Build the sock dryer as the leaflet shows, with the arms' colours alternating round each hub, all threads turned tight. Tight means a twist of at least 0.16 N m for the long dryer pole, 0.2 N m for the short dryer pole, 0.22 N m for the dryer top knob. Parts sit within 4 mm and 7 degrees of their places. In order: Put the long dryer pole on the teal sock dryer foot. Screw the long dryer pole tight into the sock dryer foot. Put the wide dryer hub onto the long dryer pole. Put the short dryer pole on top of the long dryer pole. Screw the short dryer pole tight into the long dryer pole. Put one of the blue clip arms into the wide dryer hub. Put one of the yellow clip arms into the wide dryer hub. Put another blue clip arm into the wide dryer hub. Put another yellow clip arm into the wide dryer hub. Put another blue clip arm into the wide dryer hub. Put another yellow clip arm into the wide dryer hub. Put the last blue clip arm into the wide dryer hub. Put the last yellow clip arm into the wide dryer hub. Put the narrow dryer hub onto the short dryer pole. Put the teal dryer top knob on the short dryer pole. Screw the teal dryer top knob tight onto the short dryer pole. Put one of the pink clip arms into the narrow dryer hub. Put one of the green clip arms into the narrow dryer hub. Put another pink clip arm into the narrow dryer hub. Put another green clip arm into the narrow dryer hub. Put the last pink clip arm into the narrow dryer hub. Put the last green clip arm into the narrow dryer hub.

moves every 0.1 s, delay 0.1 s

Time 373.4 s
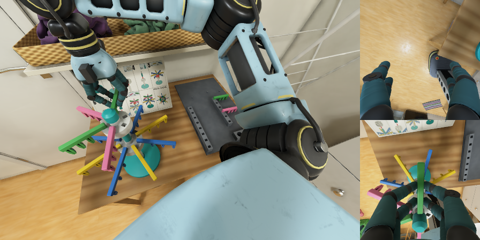C555 R456561316502600498598498518006t518490631i519512631m481511630r481489630e529519331 L381583235500600500579500561112t519566631i519434631m481434631r481566631e398535161 E462554

R502506500
R502507500
hold
R502503500
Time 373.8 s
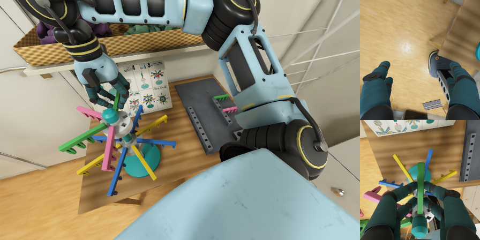C555 R456564315502600498598498518006t518490631i519512631m481511630r481489630e529519332 L381583235500600500579500561112t519566631i519434631m481434631r481566631e398535161 E462554

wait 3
Rt500512495i500481491m500484493r500515493
R501499501t500504498i500493497m500495498r500505498
Rt500499500i500501500m500501500r500499500
Rt500497500i500503500m500503500r500497500
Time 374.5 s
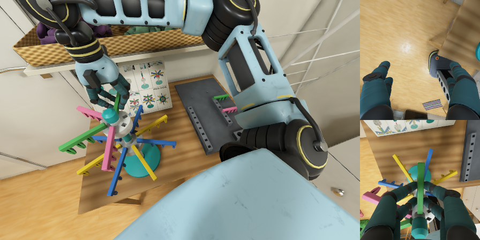C555 R456564316502600498598498518008t518489631i519513631m481512630r481488630e529520332 L381583235500600500579500561112t519566631i519434631m481434631r481566631e398535161 E462554

Rt500495500i500505500m500505500r500495500
R502497500t500489500i500510500m500510500r500490500
R502489499t500491500i500507500m500507500r500492500
R503480499t500495500i500504500r500495500
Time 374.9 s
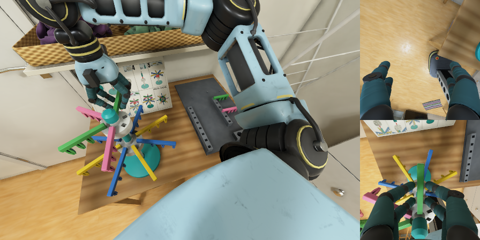C555 R456563316502600498598498518023t518481631i519520631m481519631r481481631e529520332 L381583235500600500579500561112t519566631i519434631m481434631r481566631e398535161 E462554

R506478501500502500500
R513481505500504501500
R525490510500508501500
R537499516500512501500
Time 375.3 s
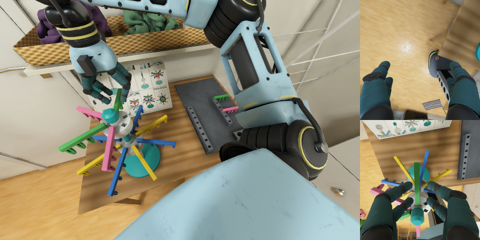C555 R460556317501600498599499514028t518478631i519522631m481521630r481478631e533517332 L381583235500600500579500561112t519566631i519434631m481434631r481566631e399535161 E462554

R550508521500516501500
R559515525500520500500e560512509
R564522526500522500500e566517505
R566526527500524500500
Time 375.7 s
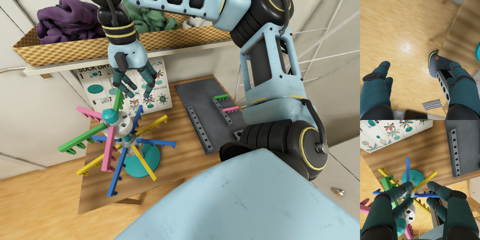C555 R475560324500600498600500495028t518478631i519522631m481521630r481478631e547520335 L381583235500600500579500561112t519566631i519434631m481434631r481566631e398535161 E462554

R565530527500524500500
R565533527499525500500
R564535526499525500500
R563536526499525500500
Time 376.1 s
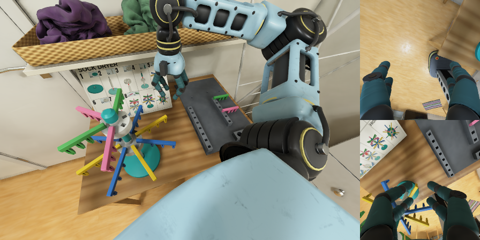C555 R498570334498600498594502465028t518478631i519522631m481521630r481478631e571530333 L381583235500600500579500561112t519566631i519434631m481434631r481566631e398535161 E462554

R562537525500524499500
R562538525500524499500
R561538525500523499500
R562539526499523499500
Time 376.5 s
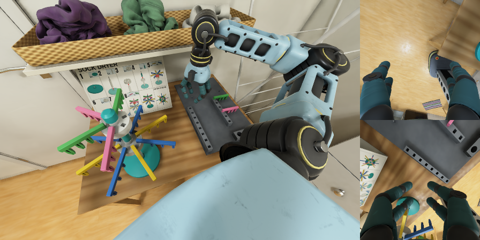C555 R522585344496600498577502437028t518478631i519522631m481521630r481478631e595547321 L381583235500600500579500561112t519566631i519434631m481434631r481566631e398535161 E462554

R562539526499522499500
R562539526500521500500e527524461
R562538525500520500500e521523464
R562538525500519500500e516519468
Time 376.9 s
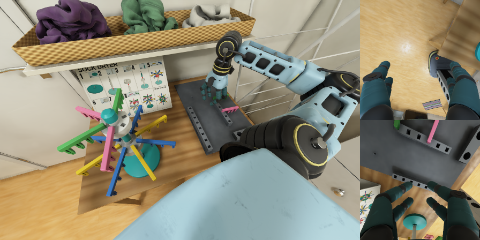C555 R544599353495600497558501419028t518478631i519522631m481521630r481478631e605556307 L381582235500600500579500561112t519566631i519434631m481434631r481566631e398535161 E462554

R561539525500518499500e512514473
R560539525500517499500e509510478
R555537523500515499500
R549534520500513500500
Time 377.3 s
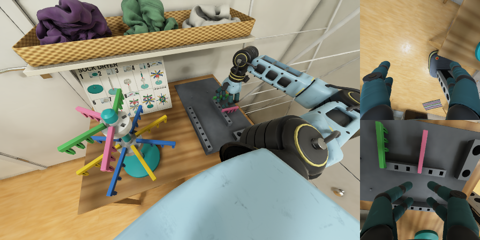C555 R562611361494600497542500409028t518478631i519522631m481521630r481478631e608560300 L381583235500600500579500561112t519566631i519434631m481434631r481566631e398535161 E462554

R537530514500510499500
R526525510501507499500
R514522505501504499500
R507520502
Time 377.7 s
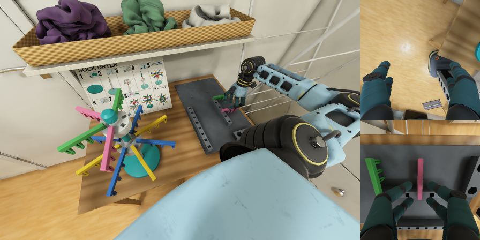C555 R574622366493600497531499405028t518478631i519522631m481521630r481478631e609560298 L381583235500600500579500561112t519566631i519434631m481434631r481566631e398535161 E462554

R502514500
hold
hold
hold
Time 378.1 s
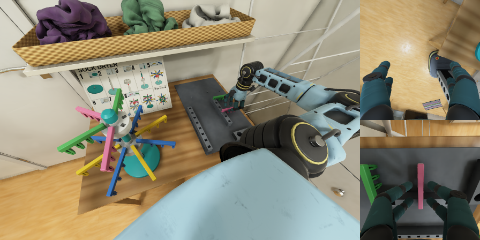C555 R575626366494600498530500405028t518478631i519522631m481521630r481478631e609560298 L381583235500600500579500561112t519566631i519434631m481434631r481566631e398535161 E462554

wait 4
R500499499
R499499499
hold
hold
hold
R499503498t500505500i500495500m500496500r500504500
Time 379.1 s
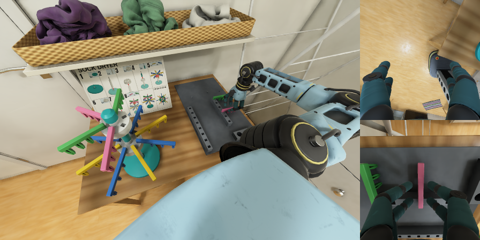C555 R575626366494600498530500405028t518478631i519522631m481521630r481478631e609560298 L381583235500600500579500561112t519566631i519434631m481434631r481566631e398535161 E462554

R498507497500501500500e500505498
R499510497t500505500i500495500r500504500e499504501
R500509498t500505500i500495500m500496500r500504500
R501506499t500505500i500495500r500504500
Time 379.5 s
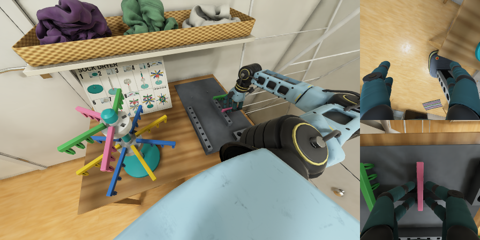C555 R574629366494600498529500404017t518483631i519517631m481518630r481482631e609560298 L381583235500600500579500561112t519566631i519434631m481434631r481566631e398535161 E462554

Rt500505500i500495500m500497501r500504501
Rt500504500i500495500m500497501r500504501
R500498499t501500500i500499500m500496500r500504500
R500492499t500499500m500495500r500505500
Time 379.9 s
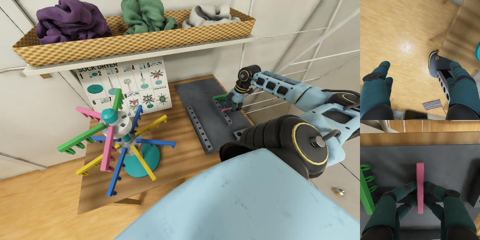C555 R575630366494600498529499404009t518488631i519513632m481514631r481486631e609560298 L381583235500600500579500561112t519566631i519434631m481434631r481566631e398535161 E462554

R499485499t500511495i500484493m500486494r500515493
R497477497t500520490i500471484m500474486r500527485
R492472495t500522488i500468481m500470481r500530481
R482467489500499500500t500519490i500471483m500473484r500527484
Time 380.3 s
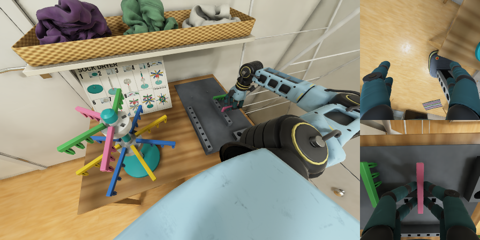C555 R574624365494600498529500404006t519489630i519511631m481512631r481489631e609560297 L381583235500600500579500561112t519566631i519434631m481434631r481566631e398535161 E462554

R472464484500498499500t500518491i500472484m500474485r500526485e500500500
R463462478500497499500r500525485e499501502
R457462475500497499500i500473484m500475485e497500507
R454463473500497500500e495497512
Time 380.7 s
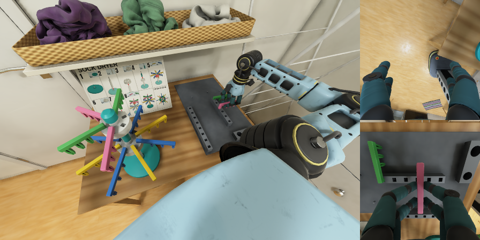C555 R564612360495600498531500405006t519490630i519511631m481511631r481489631e609560297 L381583235500600500579500561112t519566631i519434631m481434631r481566631e398535161 E462554

R453464473499496500500e493493518
R453465473499495500500e491491522
R452466473499495500500e487488527
R451467472500495500500e485486529
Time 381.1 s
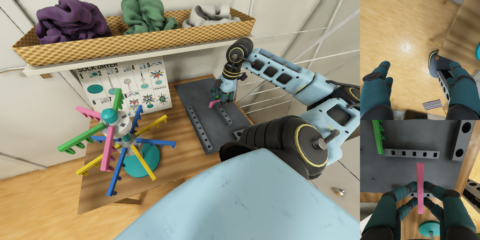C555 R547599351496600498536500407006t519490630i519511631m481511630r481490630e607558302 L381583235500600500579500561112t519566631i519434631m481434631r481566631e398535161 E462554

R451468471500494500500
R451468471499493500500
R451468471499493500500
R450469471499493500500
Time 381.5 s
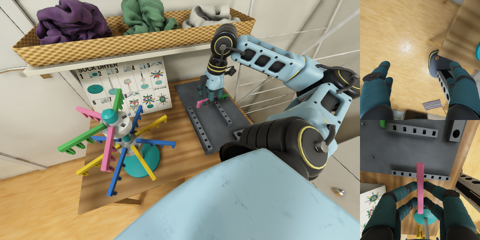C555 R529587341497600499543500409006t519490630i519511631m481511630r481490630e601552313 L381583235500600500579500561112t519566631i519434631m481434631r481566631e398535161 E462554

R450470471499493500500
R450470471499493500500
R450470471499493500500
R449470471500493501500e451462522
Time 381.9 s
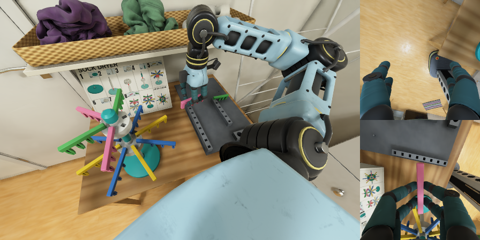C555 R512577331498600498550499413006t519490630i519511631m481511630r481490630e589541326 L381583235500600500579500561112t519566631i519434631m481434631r481566631e398535161 E462554

R449470470500493501500
R449471470499494500500
R449471470499494500500
R450472471499495500500
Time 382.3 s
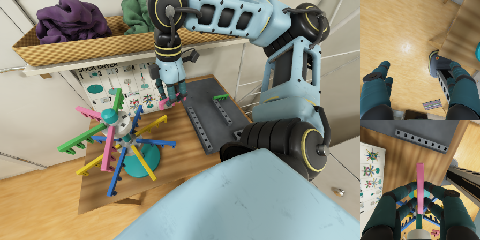C555 R494566321499600498557499418006t519490630i519511631m481511630r481490630e571528333 L381583235500600500579500561112t519566631i519434631m481434631r481566631e398535161 E462554

R451474472500495500500
R457478475499496500500e451475494
R464483479499497500500
R476492485500498501500
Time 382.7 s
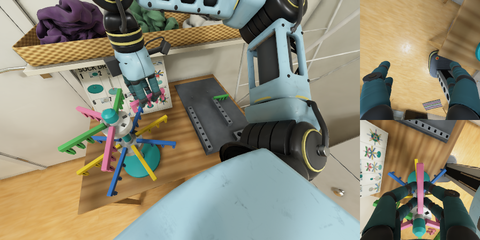C555 R477557312501600498561498421006t519490630i519511631m481511630r481490630e551518333 L381583235500600500579500561112t519566631i519434631m481434631r481566631e398535161 E462554

R486501491500498501500
R494504496t500517492i500472484m500474485
hold
hold
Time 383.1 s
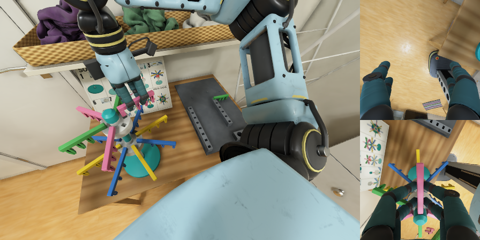C555 R472557309501600498563498422006t519490630i519511631m481511630r481490630e544515332 L381583235500600500579500561112t519566631i519434631m481434631r481566631e398535161 E462554

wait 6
Rm501475485r501524486
hold
R502500500
R503500501
hold
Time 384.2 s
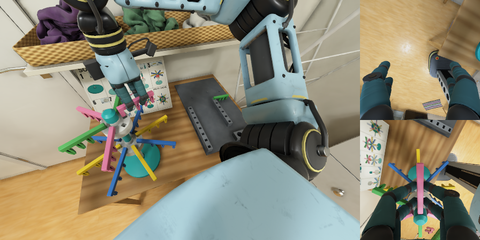C555 R471557309500600498563498422006t519489630i519511631m481511630r481489630e544515332 L381583235500600500579500561112t519566631i519434631m481434631r481566631e398535161 E462554

hold
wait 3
R501500499499500501500
R501501499499500502500
R501503500
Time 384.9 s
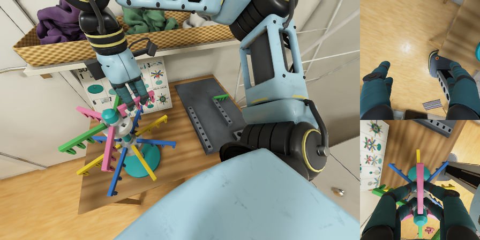C555 R472557309500600498563498422006t519489630i519511631m481511630r481489630e544515332 L381583235500600500579500561112t519566631i519434631m481434631r481566631e398535161 E462554

R501503500
R502504500
R502503500
R502503500
